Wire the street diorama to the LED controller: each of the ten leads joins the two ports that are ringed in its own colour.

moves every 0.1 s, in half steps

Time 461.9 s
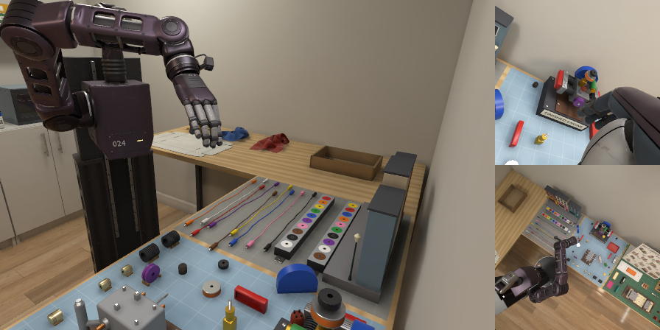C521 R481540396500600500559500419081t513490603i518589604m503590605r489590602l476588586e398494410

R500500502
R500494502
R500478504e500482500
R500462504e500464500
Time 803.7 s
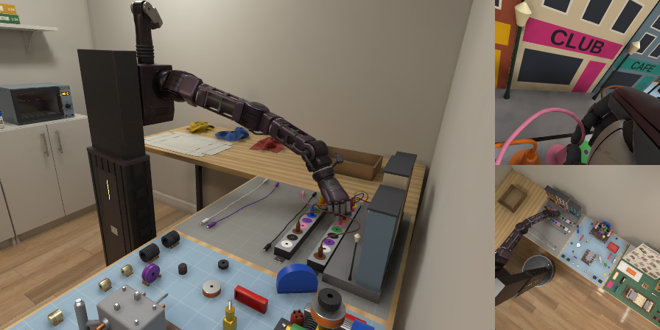C521 R572611446523597507530500405000t515530591i516545592m506537559r492534553l482533548e508553512

Rr500500498
Rm500500497r500500498l501500498
hold
Rm500500497r500500498l500500498
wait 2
R500502504m500501498r500501498l500501498
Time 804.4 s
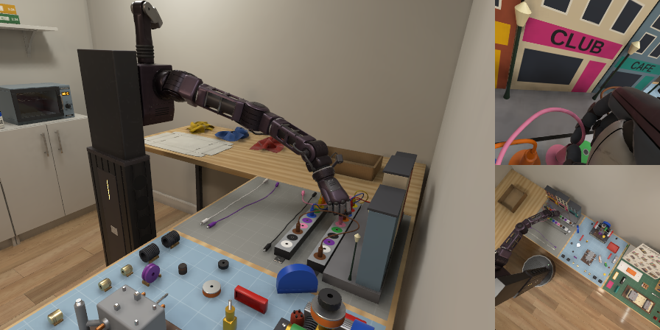C521 R572611446523597507530500405000t515530591i517545592m506537554r492534550l482533545e508553512

R502506506
R502514506
R500524504
R500528502r500501499l500501500
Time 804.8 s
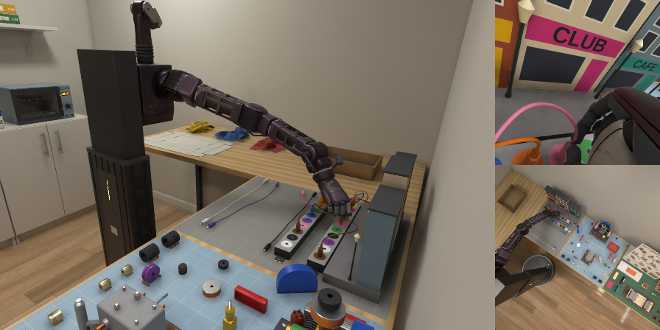C521 R573612446523597507530500405000t515530590i517545592m506538553r492535548l482534543e507554510

R500528504
R500526506
R502520508
hold
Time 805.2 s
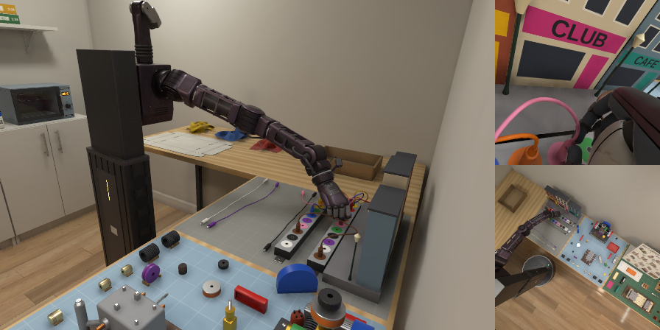C521 R572614445523597507530499405000t515530589i517545591m506538553r492536547l482535543e505555507

hold
R504520508
R504522508
R506522510
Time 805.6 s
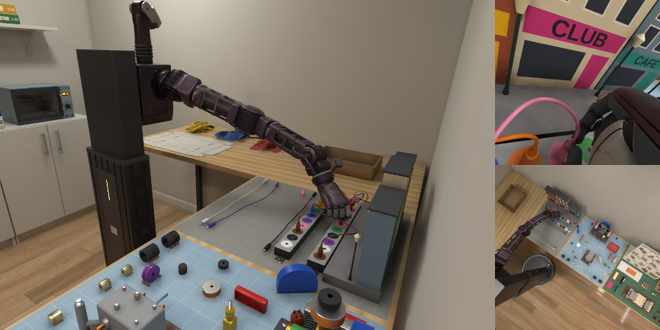C521 R572614445524597507530499405000t515529589i517545591m506538553r492536547l482535543e505556506

hold
hold
R502512506e500510514
R500502504t501506499i500496499m500500502r500500501l500500501
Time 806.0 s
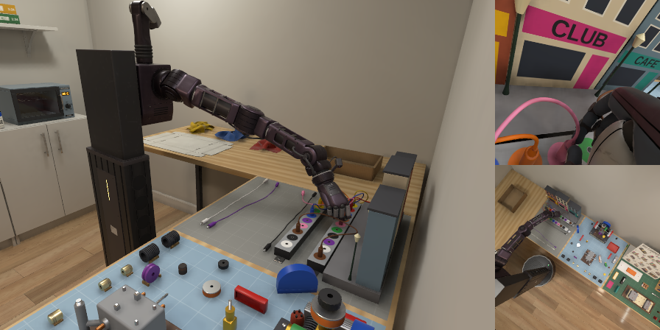C521 R572614445523597507530500405000t515529589i517545591m506538553r492536547l482535543e505556507

R502496506t500500501i499503500m500500505r500497503l500499502
R500490508t500496501i498509501m499499509r500499504l501498506
R488478504500498500500t500495501i498510501r500499504l500498504
R472464497500496500500t500495501m500500502r500500503
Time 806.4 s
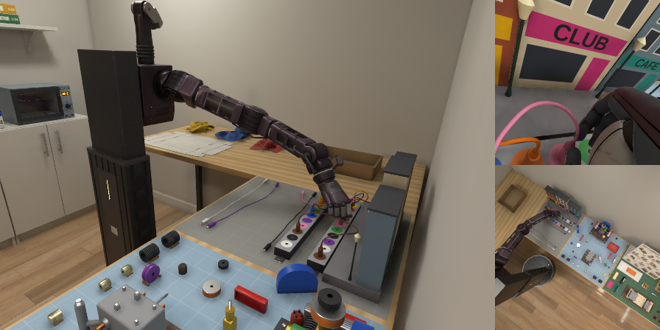C521 R572612446522597508531500405005t514527590i515552592m505536561r492534551l482533548e507555512

R466440495498490504500t500498500m500500502l500500501
R468422497496484508500r500500502l500500501
R462418511496478510500r500500503l501500502
R449428528496476510500r500500502
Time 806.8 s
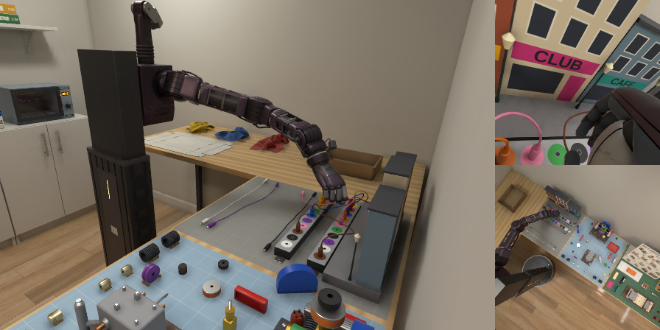C521 R565597445517598508541500409009t514525590i514555592m505536562r492534554l482533549e512548520

R438448550496474508500
R432466564496474508500
R430478570496476506500
R432484568498478506500
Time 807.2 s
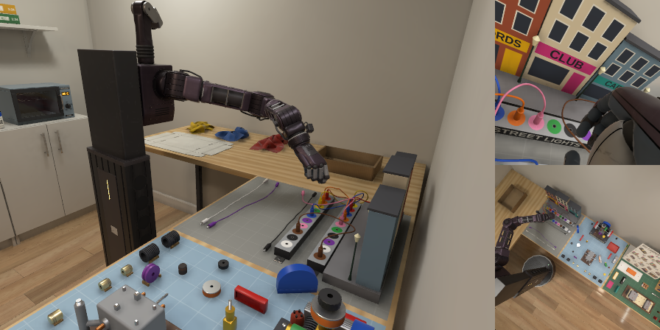C521 R553589455512599507555499417009t514525590i514555592m505536562r492534555l482533550e514546537

R446490552498482506500
R465494535500488504500
R481500517
R492502506500498502500
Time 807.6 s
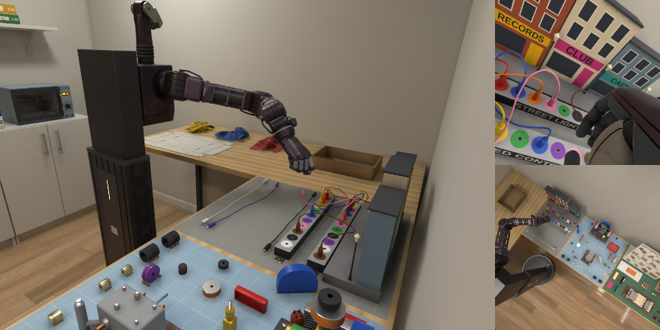C521 R544587465509599507564500423009t514525590i514555592m505536562r492534555l482533550e514546544

R498502500500500502500
R498500500
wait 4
R498500500
hold
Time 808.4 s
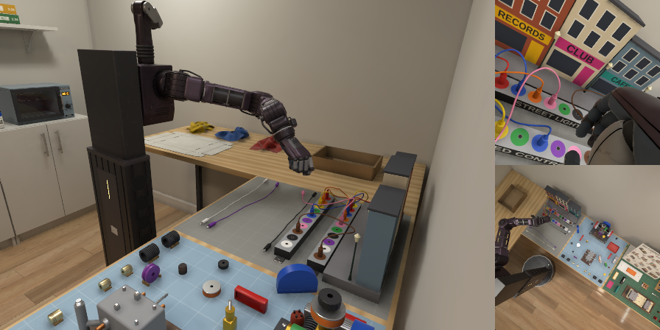C521 R543587465508599507564500423009t514525590i514555592m505536562r492534555l482533550e514547544

R498500500
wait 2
R498498500
R500494496498502498500
R500488490494504496500
R501480482488506492500e496520496
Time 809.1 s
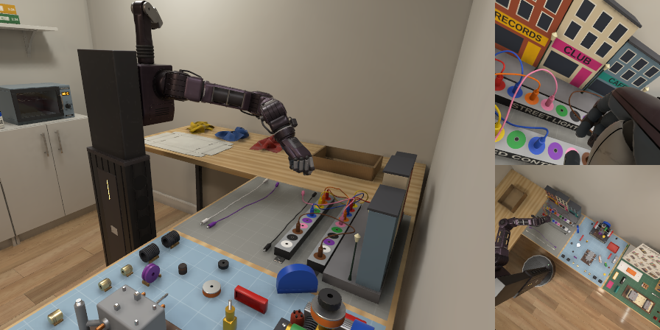C521 R544586464509599505563498422009t514525590i514555592m505536562r492534555l482533550e514547544

R501472474484508490500e492536492
R501462470482508485500e490544490
R505452468479508481500e486550486
R509444470475506479500e483556483
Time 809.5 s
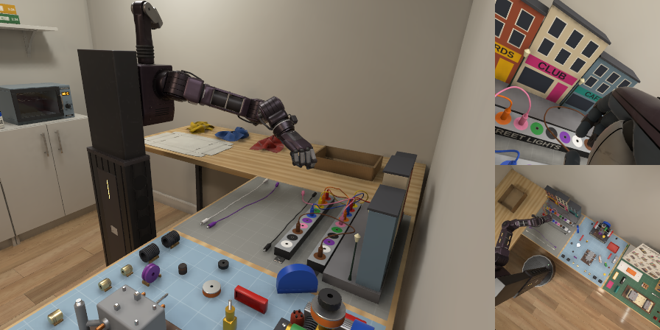C521 R545579457519598491557482420009t514525590i514555592m505536562r492534555l482533550e512555542

R513434474471504475500e477564477
R519428483471500473500e473566471
R524422495471494471500e467568463
R530422511471486471500e461568457
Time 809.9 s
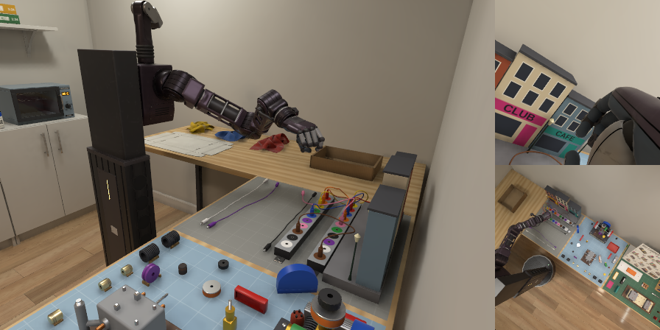C521 R550564452536589472551455427009t514525590i514555592m505536562r492534555l482533550e506569536

R533428529471478471500e455566453
R535438547475472475500e452562446
R538450565479468479500e446558440
R539468581485462484500e442550434
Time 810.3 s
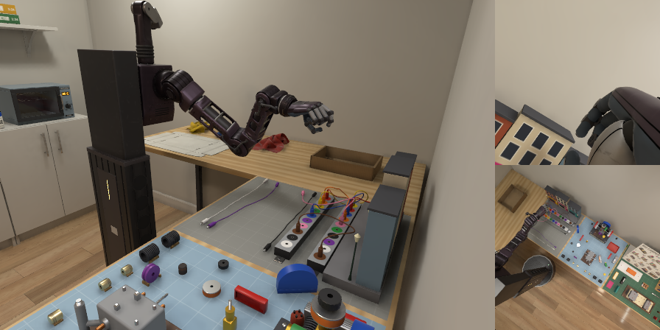C521 R558550461557574465554434447009t514525590i514555592m505536562r492534555l482533550e496582525

R539496595492456492500e436544432
R543546609508454500500e430540434
R542608613528456511500e424540442
R529648603541462523500e422534446
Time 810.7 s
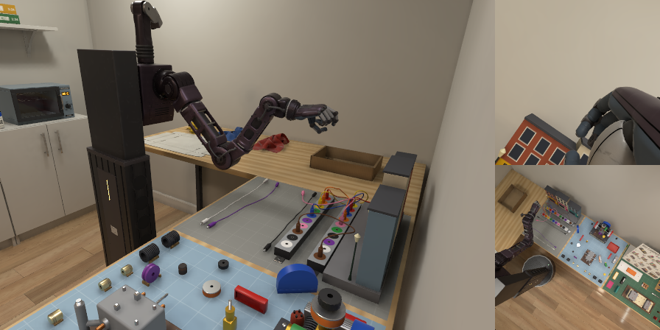C521 R567555481566573483565433463009t514525590i514555592m505536562r492534555l482533550e481591512

R503664584547472529500e422524446
R480664565547482533500e422516446
R461652545545492535500e430508450
R451636528541498535500e437500454
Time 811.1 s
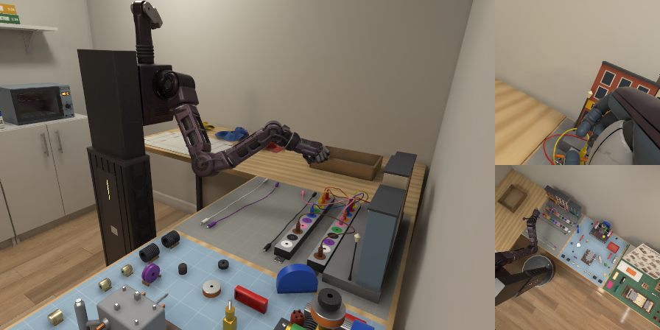C521 R565593499546586524584467457009t514525590i514555592m505536562r492534555l482533550e465595502

R448616514535504533500e445496458
R450594506527506529500e455494465
R458570503521506523500e467494473
R468546501513506516500e479494483
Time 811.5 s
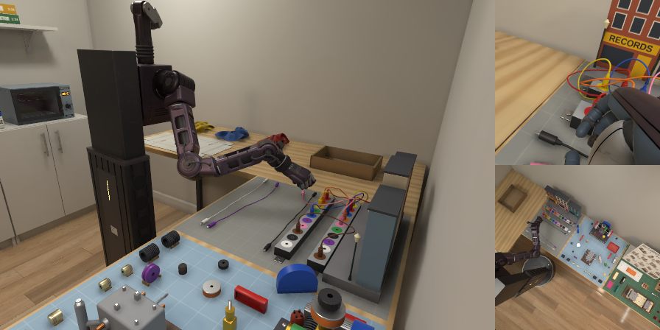C521 R554614501529586541586495450009t514525590i514555592m505536562r492534555l482533550e455594494

R482524499508504508500e488496492
R494508502
hold
R500498502
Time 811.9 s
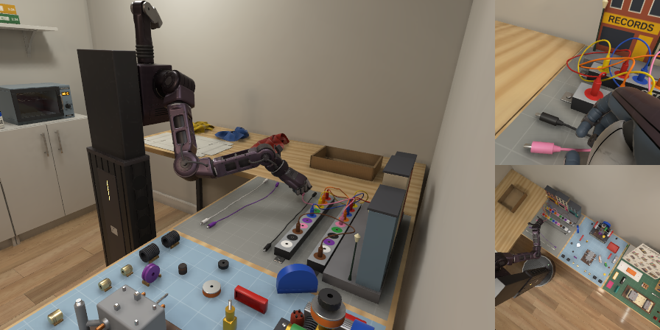C521 R552617501527586544585500448009t514525590i514555592m505536562r492534555l482533550e453594494

hold
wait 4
R504500506500494500500
R508504510500488500500
R511512516502478500500
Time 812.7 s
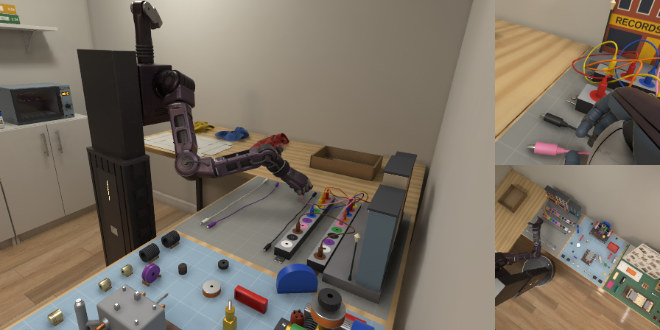C521 R553618502524586545588500453009t514525590i514555592m505536562r492534555l482533550e454593493

R513516520502470500500
R517520523502466500500
R517520523502468498500
R509522516500478498500
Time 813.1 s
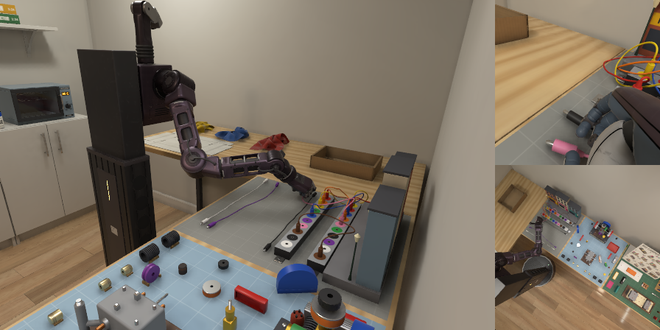C521 R556622506514585551596500473009t514525590i514555592m505536562r492534555l482533550e459589490

R502522508500490500500
R498518504
R498510502
R498504502
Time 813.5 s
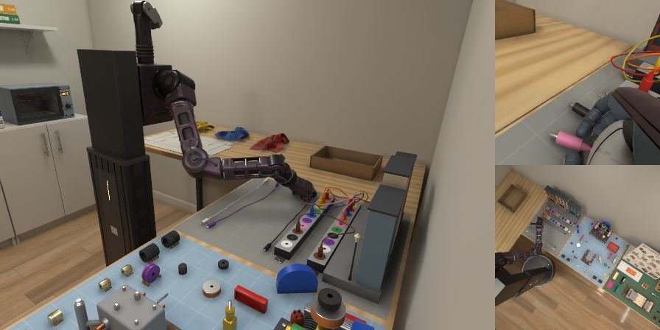C521 R556626507512585551597500477009t514525590i514555592m505536562r492534555l482533550e460589490

hold
Ri500499500
hold
Rt501504500i501495500
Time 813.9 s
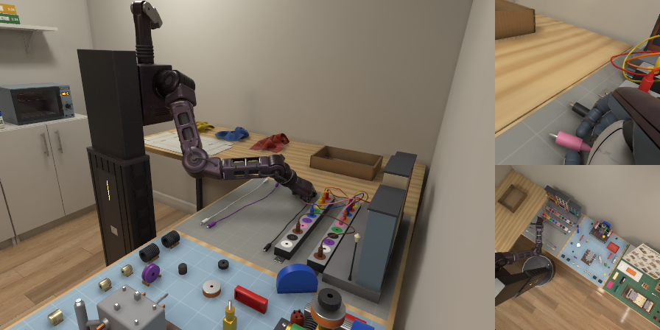C521 R556626507512585551597500477008t514525590i515554592m505536562r492534555l482533550e460589491

Rt500504500
Ri500495500
Rt500502500i500495500
Rt500498499i500498499
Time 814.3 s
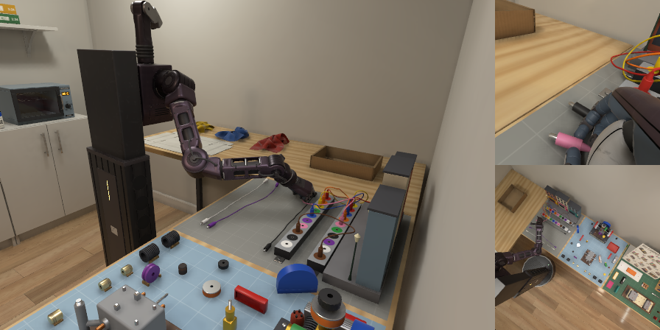C521 R556626507512585551597500477003t515528591i515549592m505536562r492534555l482533550e460590491

Rt500503498i501494497m500500498r500500499l500500499
Rt501509496i502490495m500500497r500500497l500500498
Rt501507497i502493496
Rt501504499i501496499m500500497l501500498
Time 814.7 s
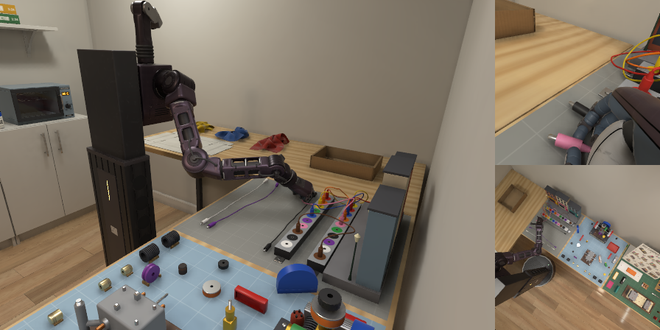C521 R556626507512585551597500477002t515528590i516547591m505536560r492534553l482533548e460590491

Ri500496498r500500498l501500498
R500496502m500500497r500500498
R498494502t500505498r500500498l500500498
R498494502
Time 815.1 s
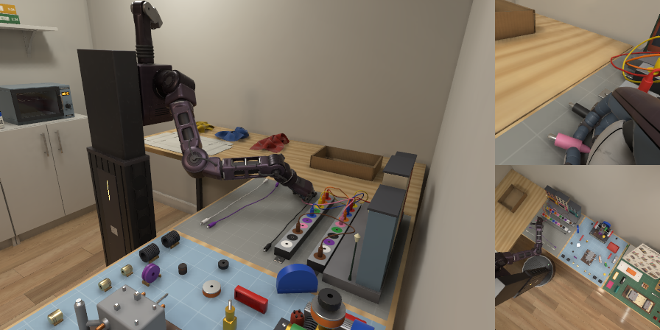C521 R556625507512585551597500477002t515528590i515547592m505536557r492534551l483533546e460589490

R500490502i501495498m500500498r499500498l500500498
R500484502
R500478502
R498476502m500501499r500501499l500501499
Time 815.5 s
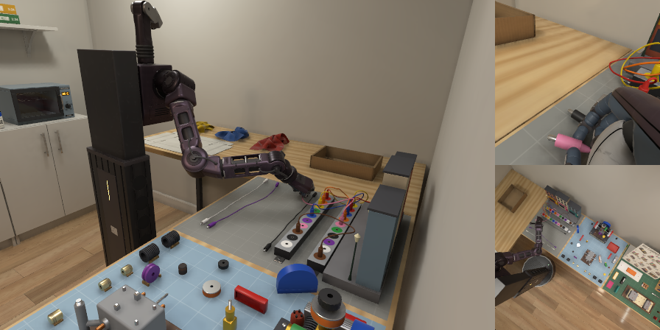C521 R556622507512585551597500477002t514528590i516547592m505536555r492533549l482533544e460589490

R498482502
hold
hold
hold
R500486496494496500500t501507497i501493496m500500499r500501499
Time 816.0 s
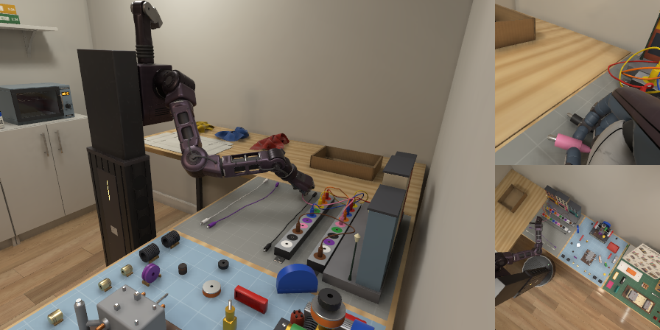C521 R556620507512585551597500477002t514528590i516547592m505537554r492534548l482534544e460588489

R502468486488492502500t501508497i501492496l500501499
R503444474478486503500
R503428464470482503500r500501499
R503422460466482503500
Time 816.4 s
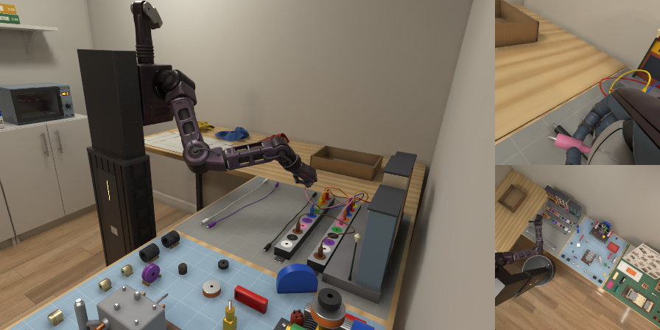C521 R556610501506592539599499486002t515528590i515547592m505537553r492535547l482535543e464580483

R503422458464482501500t501508496
R503430456464480501500
R503438454464480499500
R504446452464480497500
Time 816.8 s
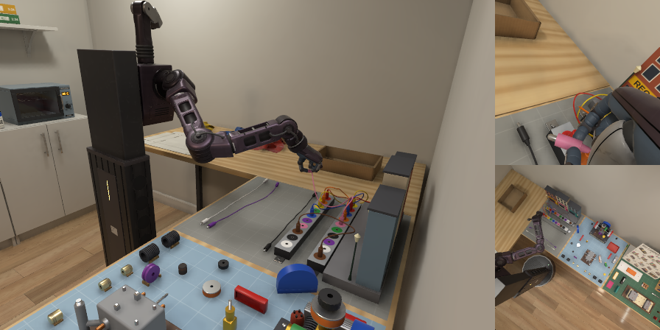C521 R557597492502598518600498499002t515528590i515547592m505537553r492536547l482535543e468569476

R502452450464482497500
R502458448464482495500
R502462446464482493500
R504466446464482493500
